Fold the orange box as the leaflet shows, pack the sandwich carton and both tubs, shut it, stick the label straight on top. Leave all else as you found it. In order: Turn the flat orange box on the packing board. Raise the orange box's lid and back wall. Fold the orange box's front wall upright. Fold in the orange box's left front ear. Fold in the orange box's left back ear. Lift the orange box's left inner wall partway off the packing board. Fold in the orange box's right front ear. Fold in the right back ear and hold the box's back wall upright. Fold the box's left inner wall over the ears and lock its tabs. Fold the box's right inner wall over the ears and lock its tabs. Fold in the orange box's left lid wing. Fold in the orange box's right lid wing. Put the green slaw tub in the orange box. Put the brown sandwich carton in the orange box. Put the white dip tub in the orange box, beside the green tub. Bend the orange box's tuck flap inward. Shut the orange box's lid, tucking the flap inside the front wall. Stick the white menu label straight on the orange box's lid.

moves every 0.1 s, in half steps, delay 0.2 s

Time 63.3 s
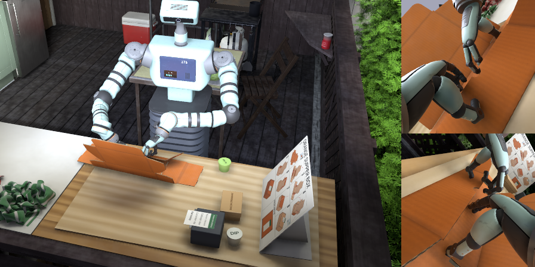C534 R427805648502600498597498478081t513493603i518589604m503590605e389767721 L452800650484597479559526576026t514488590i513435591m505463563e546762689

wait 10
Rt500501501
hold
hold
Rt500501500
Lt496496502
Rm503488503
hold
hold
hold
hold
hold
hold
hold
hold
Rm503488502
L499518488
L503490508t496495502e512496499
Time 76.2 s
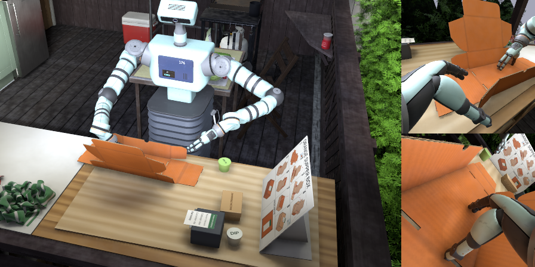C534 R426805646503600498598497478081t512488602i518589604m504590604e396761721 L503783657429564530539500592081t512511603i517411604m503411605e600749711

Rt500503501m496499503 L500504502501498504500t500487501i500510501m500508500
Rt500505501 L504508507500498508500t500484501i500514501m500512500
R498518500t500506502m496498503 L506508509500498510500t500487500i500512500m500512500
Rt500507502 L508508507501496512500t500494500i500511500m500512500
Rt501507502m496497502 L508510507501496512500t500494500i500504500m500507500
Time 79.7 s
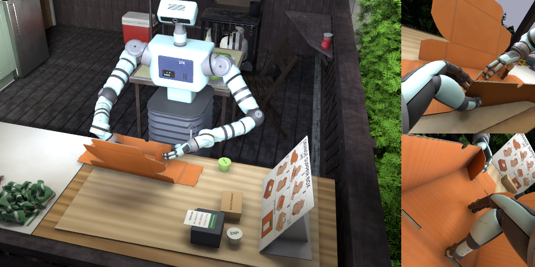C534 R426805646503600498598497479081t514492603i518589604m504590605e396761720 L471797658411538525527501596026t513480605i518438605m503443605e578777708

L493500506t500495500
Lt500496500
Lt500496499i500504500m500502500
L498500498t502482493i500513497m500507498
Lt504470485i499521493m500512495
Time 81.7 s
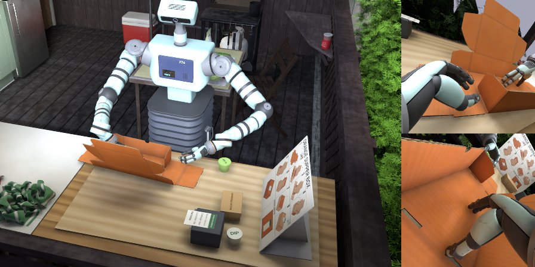C534 R426805646502600498598498478081t514492603i518589604m502590605e396761720 L494794644410537522522497597035t513482604i518433605m504436605e588767709

L498498498500498500500t500507500i500498500m499495500
Rt498502500 Li500502500
Rm500492502 L498500498
hold
Rt498502501 L501498494
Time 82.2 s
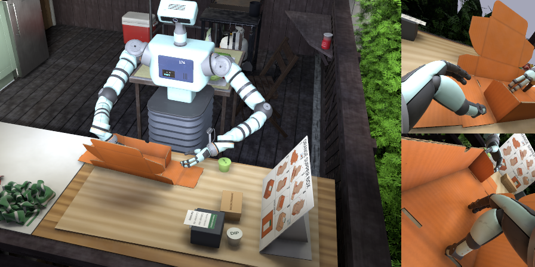C534 R426805646502600498598497478081t514493602i518589604m503591605e396761721 L494793642409537520521496598056t513495605i518426606m503426605e588767709

Rm501492503 L511496467502496500500
Rt497502501 L520496439504492499500
Rt497502500 L510496424506490499500
L497498421506490499500
L485502421506490499500
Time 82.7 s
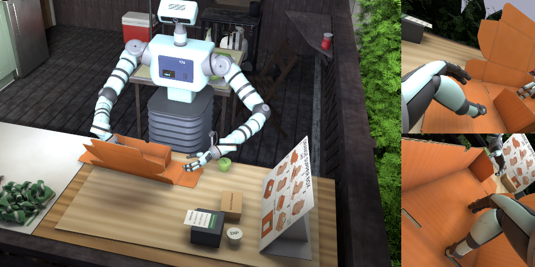C534 R426804646502600498597497478081t514492603i518589604m503590605e396761721 L497793633409537518517494598056t513495605i518426606m503426605e585768707

Rm501492502 L479502421506490499500
Rt497502500 L477504421505490497500
L477506421505488497500
Rt496502500 L477514421503488497500
L474524428503488497500
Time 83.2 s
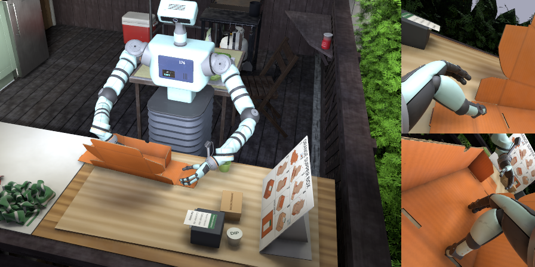C534 R426805646502600498597497477081t514492603i518589604m503590605e396761721 L493794611408536513509488599056t513495605i518426606m503426605e570768695

L457528454503490497500
Rm501491502 L445524481
L448512513500502498500
L456498542496512499500
Rt495502500m501491503 L464486561494520499500e540510514
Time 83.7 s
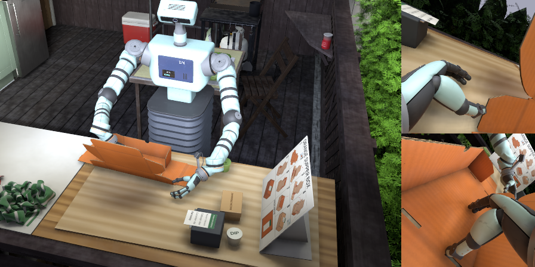C534 R426805646502600498597497477081t514492603i518589604m503590605e396761721 L483800599407536508503486599055t512494605i518426606m503426605e549767686

L469478566496524499500
L457482556498526500500
Rt496502500 L441488541500526500500t500498500i500501500m500503500
L441496523500516500500t500496500i500502500m500502500
L455498510t501485499i500508500m500505499
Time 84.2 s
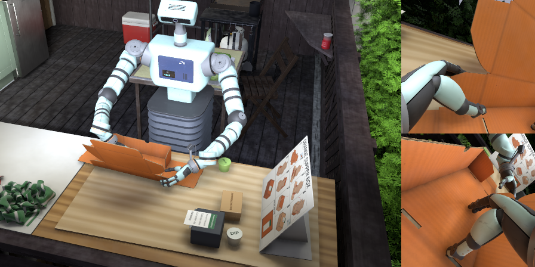C534 R426805646502600498597497477081t512492603i518589604m503590605e395762721 L470796616411537527525489596055t513494605i518427606m503427605e552769688

L461502510t502475496i499516499m500508499
Rt501499501 L460504513t502474495i499517498m500508499
Rt502497501m499498502 L462506514t501481495i499514498m501506499
Rt503496501m499503502 L465508516t498511503i500498500m500501501
Rm498508502 L468508515500504500500t498517504i501496501m500502501
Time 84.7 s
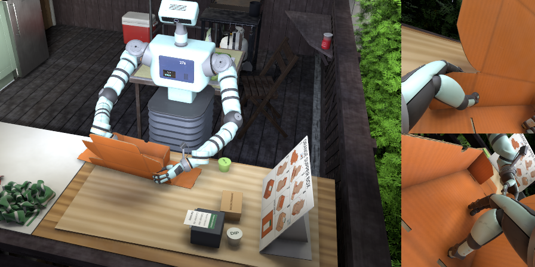C534 R427804646503600498597497478079t510493603i518589604m505579606e395762721 L464796616412537528526490596018t514469601i517440605m503435604e549768687

Rt502499500m498512502 L470508515t499513503i501498501m500501501
Rm497516501 L474510512500502502500t500502500i501500500m500499500
Rm497519501 L474510512t501492499i500505499m500501500
Rm496523500 L476512513500502502500t502480495i499513497m500505499
Rt499500500m496526499 L474512514t502478493i499515496m500507498
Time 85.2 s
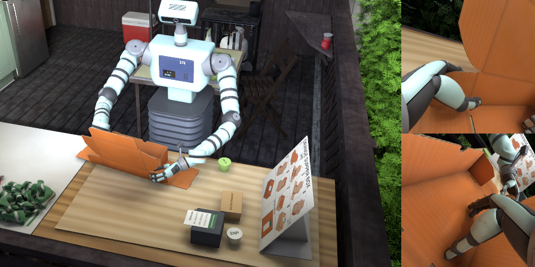C534 R426804646503600498598497478080t513489603i518589604m505574605e395761721 L462796618412538528526491596030t513480604i518438605m503437605e547769687

Rm495529498 L472512514t502476489i499519494m500508497
Rm495532496 L472512514500502502500m500506498
Rm495530495 L473514516t501489494i500513495m500504499
Rm496522494 Lt502487493i500514494m500503499
Rm499504498 Lt502483490i499519492m500507498
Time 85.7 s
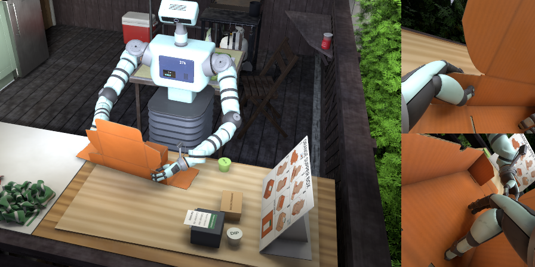C534 R426805646502600499598497478081t513486602i518589604m501602603e396762721 L461796618412539527526493596000t515458598i518448603m503447602e547769687

Rt499505502m503491503 Lt502483490i498520492
Rt498506502m504485504 Lt502482490m500507499
Rt498507502m503485503 L486512513t501486493i499516494m500505499
Rm502486503 L490510512t499494497i494505498m500501499
Rt497508503m502486503 L498510511503502503500t499498499i494500499m500500499
